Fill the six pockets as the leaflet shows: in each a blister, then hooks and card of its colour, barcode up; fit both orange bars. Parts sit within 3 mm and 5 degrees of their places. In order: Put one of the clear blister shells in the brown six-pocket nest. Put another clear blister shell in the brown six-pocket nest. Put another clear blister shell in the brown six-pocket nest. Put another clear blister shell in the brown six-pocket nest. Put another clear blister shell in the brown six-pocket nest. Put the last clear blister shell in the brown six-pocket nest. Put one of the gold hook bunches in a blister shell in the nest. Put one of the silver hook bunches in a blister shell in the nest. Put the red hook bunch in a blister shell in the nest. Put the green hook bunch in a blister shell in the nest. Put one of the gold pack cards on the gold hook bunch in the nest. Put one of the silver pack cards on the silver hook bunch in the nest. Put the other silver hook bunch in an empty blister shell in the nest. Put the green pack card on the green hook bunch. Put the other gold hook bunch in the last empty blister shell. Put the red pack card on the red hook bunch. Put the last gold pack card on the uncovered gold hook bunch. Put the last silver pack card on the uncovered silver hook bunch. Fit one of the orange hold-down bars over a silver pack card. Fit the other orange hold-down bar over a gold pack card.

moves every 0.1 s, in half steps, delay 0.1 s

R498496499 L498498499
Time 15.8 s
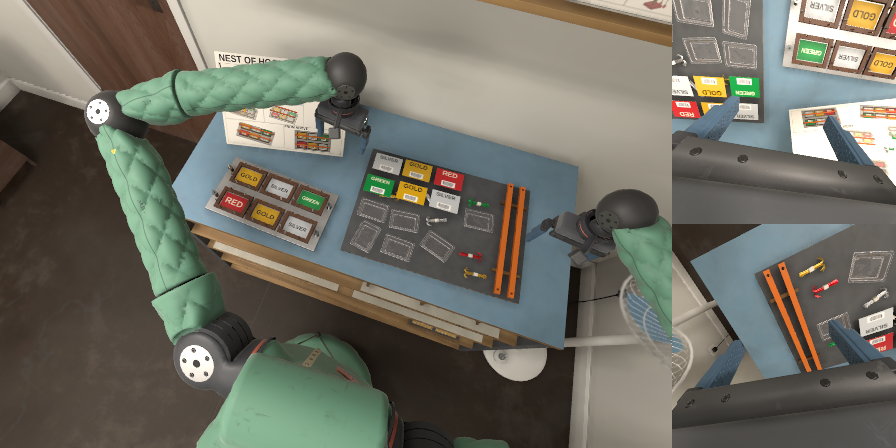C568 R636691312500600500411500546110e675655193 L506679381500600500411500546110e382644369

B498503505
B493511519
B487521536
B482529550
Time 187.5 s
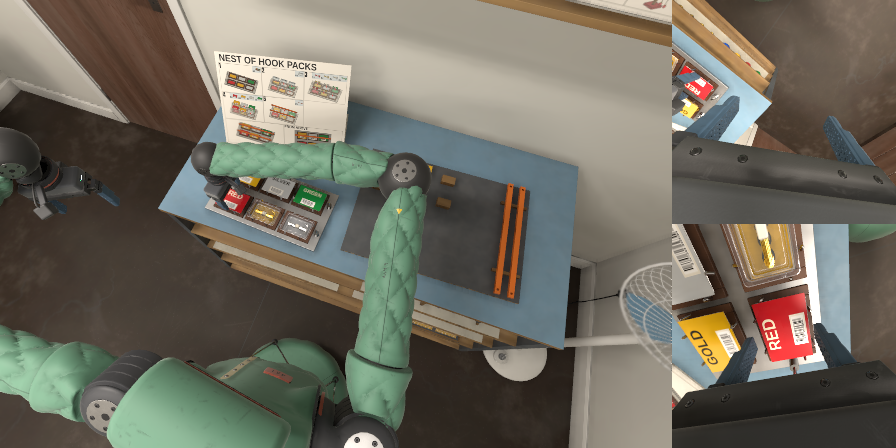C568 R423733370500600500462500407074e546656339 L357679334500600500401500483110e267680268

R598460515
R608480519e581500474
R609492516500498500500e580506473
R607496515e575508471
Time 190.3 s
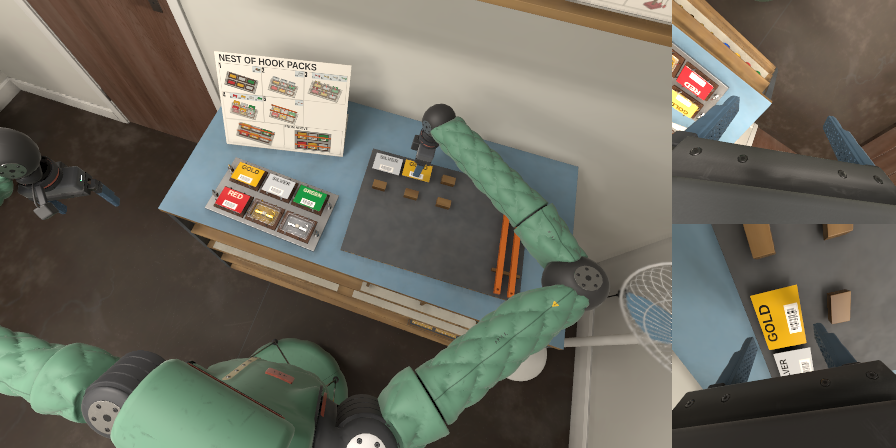C568 R573733398500600500470500405074e629669284 L357678334500600500401500483110e266680267

hold
hold
hold
hold
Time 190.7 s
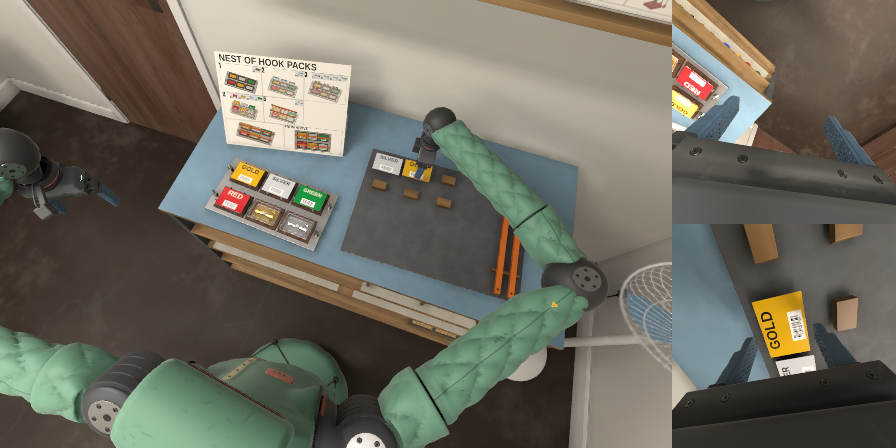C568 R574735398501600501470501405074e629670284 L357678334500600500401500483110e266680267

hold
R500498500
hold
R499498498
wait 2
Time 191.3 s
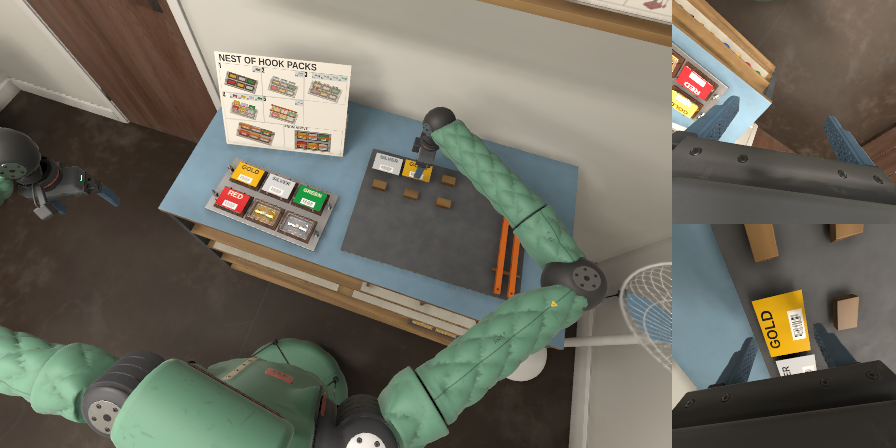C568 R574735398501600501470501405074e629670284 L357678334500600500401500483110e266680267

hold
R501506497
R501514497
R501520497498500501500
R501522497
R501522497
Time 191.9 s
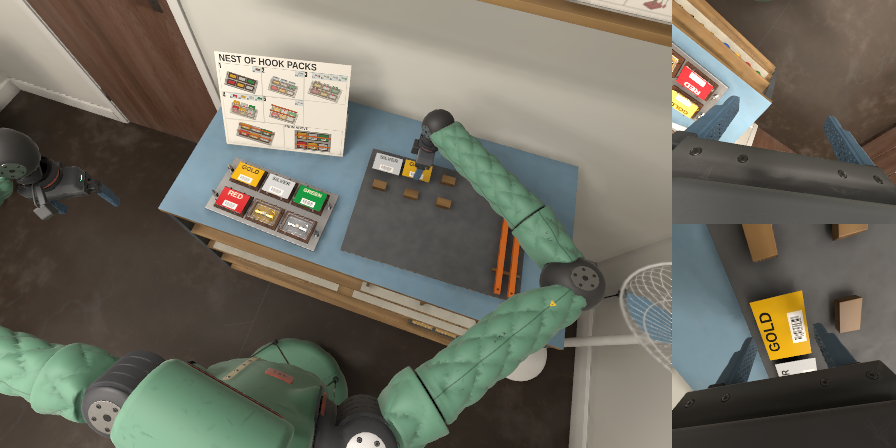C568 R574739398500600500470500405074e629672285 L357678334500600500401500483110e266680267

R502516499
R502508499
R501504497
hold
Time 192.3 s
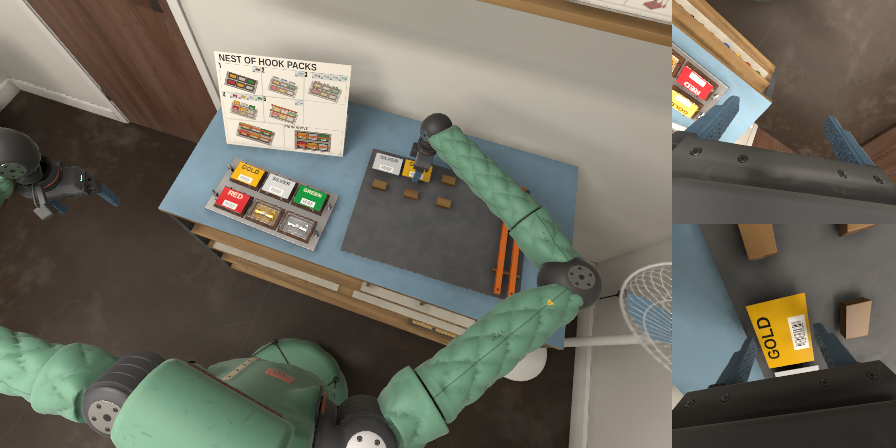C568 R574742398500600500470500405074e629673285 L357678334500600500401500483110e266680267

R501500497500500500488
hold
hold
hold
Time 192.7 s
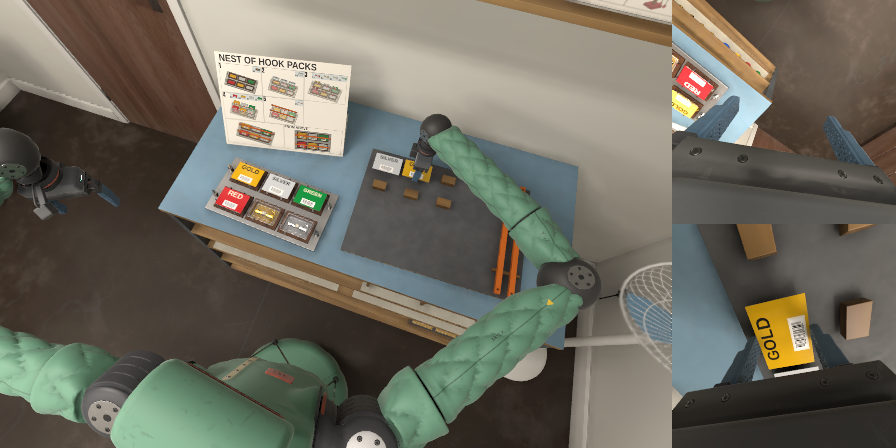C568 R574742398500600500470500405065e629673285 L357678334500600500401500483110e266680267

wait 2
R501484497
R498466496e494484505
R486440494
R465424489
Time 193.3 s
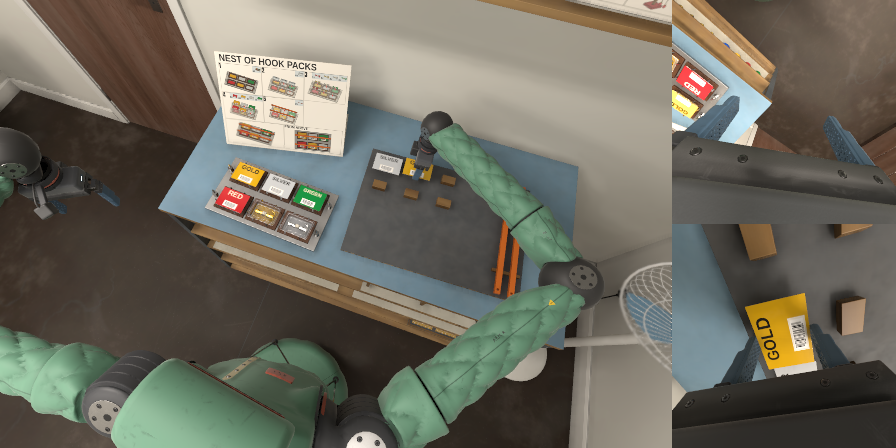C568 R573738398500600500470500405065e629672285 L357679334500600500401500483110e266680267

R437436478500502500500
R414456472e480480523
R398478467500502500500e475480531
R396490468e474488533
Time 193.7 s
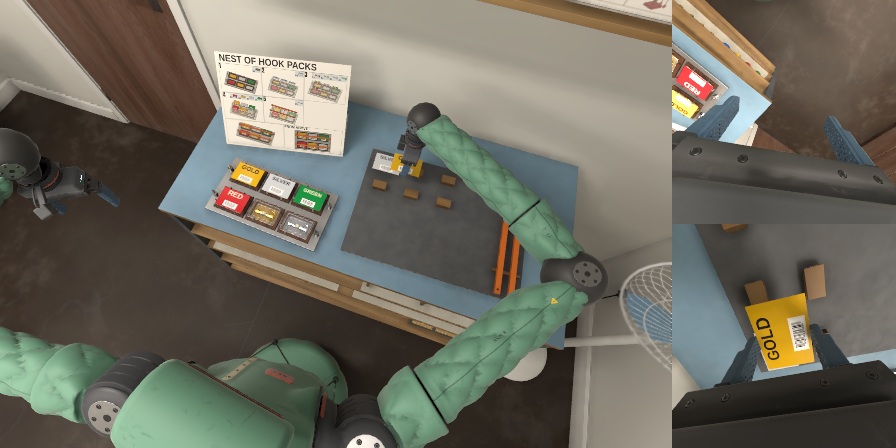C568 R558726393501600500469500405065e627666286 L357678334500600500401500483110e266680267

R396496468501502502500e472492537
R395498466e469494540
R398498467499502503500e467494541
R395498466498504501500e461492547
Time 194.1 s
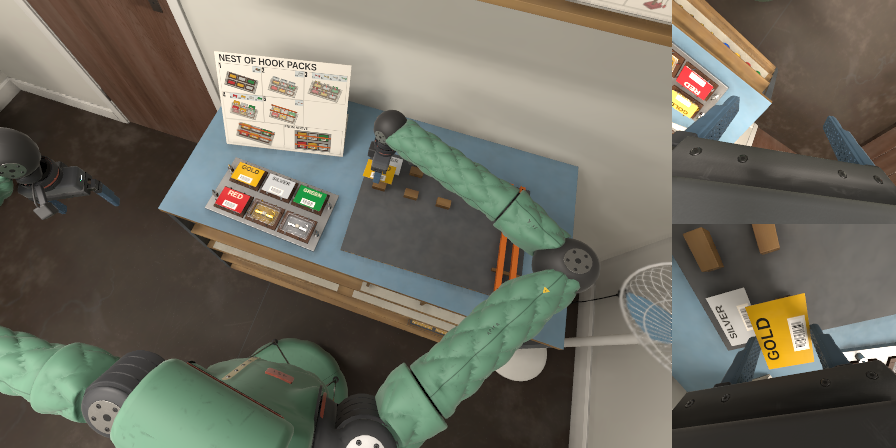C568 R536726386500600500467501405065e622663292 L357678334500600500401500483110e266680268

R395498466e459494548
R392496465e454492550
R393498467501502502500e450494552
R396498468e448490551
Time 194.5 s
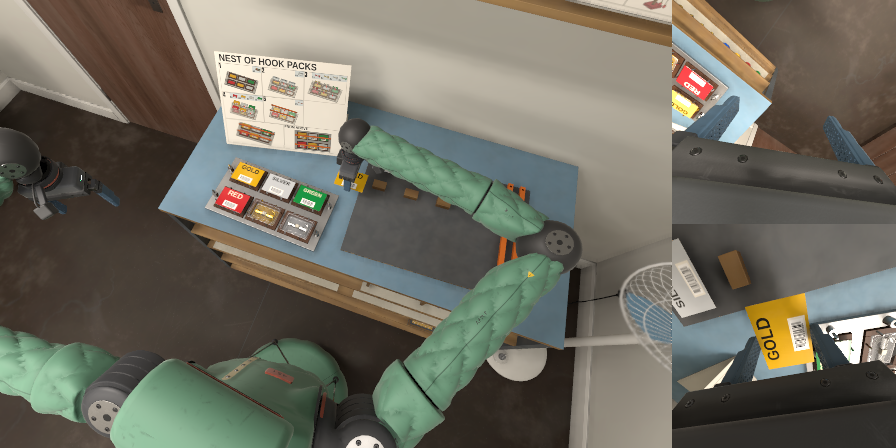C568 R513726379501600500466500406065e613660301 L357679334500600500401500483110e266680268

R395498466501502502500
R395496466500502500500
R396496468500502500500e433490554
R396498468e429490554
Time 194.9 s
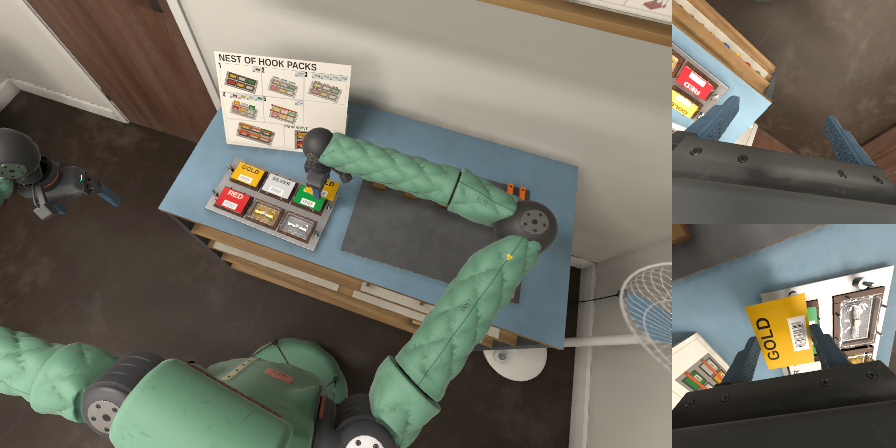C568 R487726372501600500464501407065e599656313 L357679334500600500401500483110e266680268

R395498466501502502500e426494553
R397498465e423496552
R398500467498502501500e421498551
R398506467498502501500e414498551
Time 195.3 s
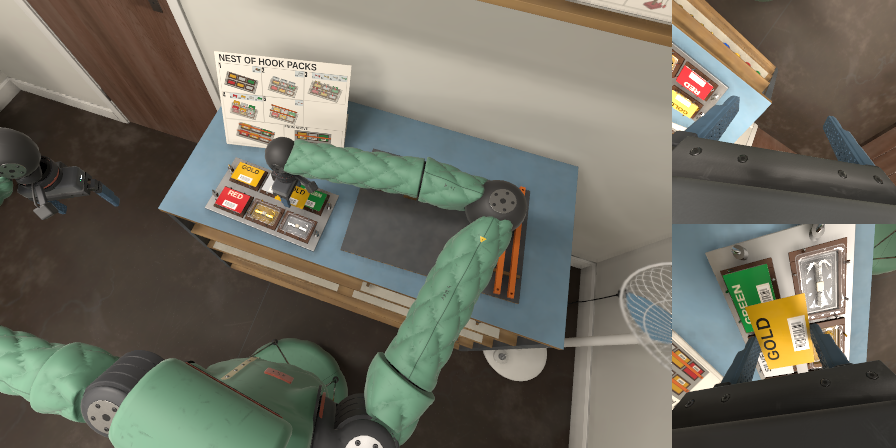C568 R467726365500600500463501407065e587654321 L357678334500600500401500483110e267680268

R403518468501502502500
R417526473
R445528481
R477526489
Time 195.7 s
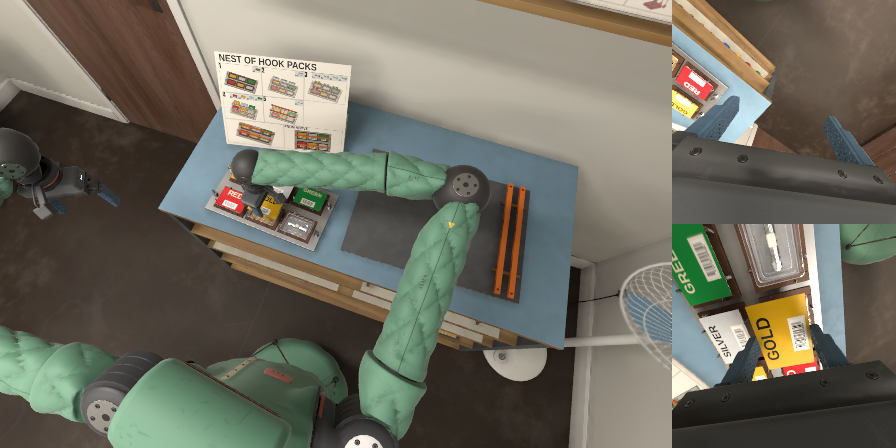C568 R448731359500600500462500408065e570654330 L357679334500600500401500483110e267680268

R495514496
hold
hold
hold
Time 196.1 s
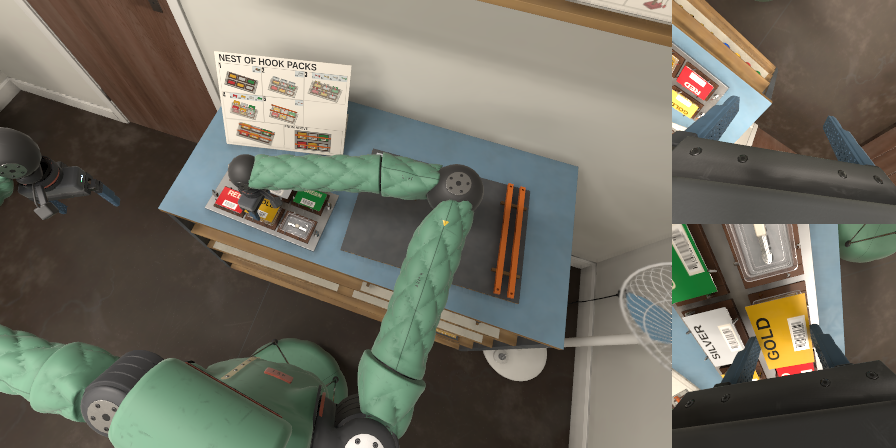C568 R446734359500600500462500408065e568656332 L357678334500600500401500483110e267680268

R499504498
R501514497
R503520496
R503522496e490512507
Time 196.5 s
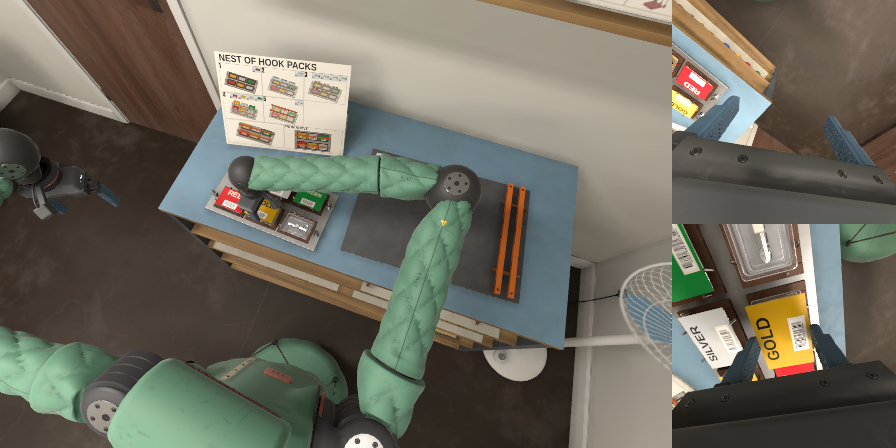C568 R446737359500600500462500408065e568658332 L357679334500600500401500483110e267680268

R501518497499500498500
R501514497
R501510497
R502504499500500500510
